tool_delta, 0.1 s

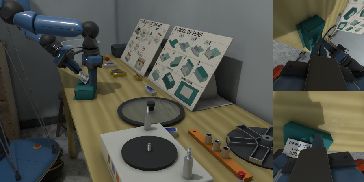R -191 356 1031, -1 100 0, 57 0 -82, 0. L -272 322 1106, 70 53 -48, 61 -79 3, 8. Base. Camera 413, 0 36 93, 100 1 0

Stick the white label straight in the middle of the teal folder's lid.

R499501504499500500500 L516506466510504499501 B500500500
